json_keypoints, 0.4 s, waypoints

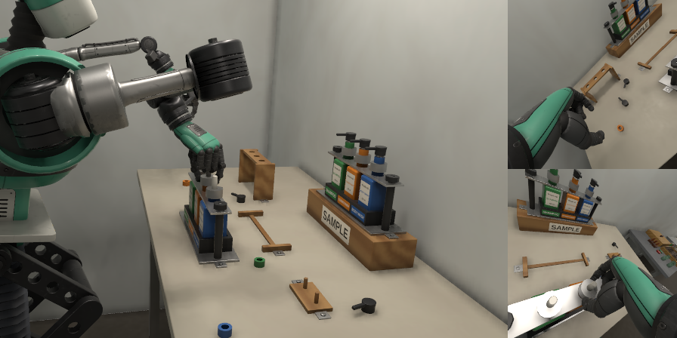R 430 -10 951, 12 6 -99, 54 -84 2, 22, tips 15 21 124, 15 71 126, 7 45 63, -10 43 56, -22 42 51. L 515 378 1035, 0 0 -100, -91 42 0, 29, tips 16 -17 125, 15 -77 126, 6 -44 74, -10 -40 66, -21 -39 60. Base. Camera -45 -1045 1293, 48 83 -27, 87 -49 6
{"right": {"points": [415.2, -17.3, 1069.7, 418.3, 7.2, 950.4, 440.9, -27.9, 951.1], "thumb": [14.8, 21.3, 124.0], "index": [14.8, 71.1, 125.6], "middle": [6.6, 44.9, 62.8], "ring": [-9.7, 42.7, 55.9], "little": [-21.9, 41.6, 51.2]}, "left": {"points": [515.4, 378.3, 1154.9, 492.9, 388.4, 1034.9, 537.1, 368.0, 1034.8], "thumb": [15.5, -16.6, 124.5], "index": [14.9, -76.9, 125.6], "middle": [6.1, -43.7, 74.3], "ring": [-9.7, -39.9, 66.3], "little": [-21.4, -38.6, 59.7]}, "base": [0.0, 0.0, 0.000]}

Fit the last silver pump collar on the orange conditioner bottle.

{"right": {"points": [422.1, -23.7, 1069.3, 410.2, 1.2, 949.9, 453.2, -23.8, 950.8], "thumb": [14.8, 15.8, 124.0], "index": [14.8, 78.0, 125.6], "middle": [6.6, 43.9, 67.3], "ring": [-9.7, 41.7, 58.9], "little": [-21.4, 39.6, 53.2]}, "left": {"points": [515.4, 378.4, 1154.8, 493.0, 388.5, 1034.9, 537.1, 368.2, 1034.7], "thumb": [15.3, -16.2, 124.5], "index": [15.2, -76.5, 125.6], "middle": [6.1, -43.7, 73.9], "ring": [-9.8, -40.2, 65.5], "little": [-21.0, -39.1, 59.3]}, "base": [0.1, -0.1, 0.000]}
